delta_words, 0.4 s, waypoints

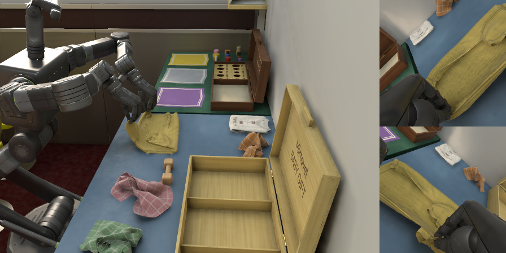R -241 660 1319, -6 100 0, 100 6 4, 0, tips 13 39 125, 20 50 125, 2 48 125, -13 47 121, -28 49 109. L -201 720 1531, -5 100 1, -98 -5 21, 0, tips 13 -41 125, 20 -51 126, 3 -51 126, -13 -47 122, -28 -49 109. Base. Camera 1561, -1 47 88, 100 1 0

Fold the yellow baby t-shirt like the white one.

R right 17 up 9 near 1 tipleft 1t506536482i499482492m503490495r500501501l500500500 L right 5 up 3 tipleft 2t507465482i499520491m502511494r500500500l500500500 B500500500
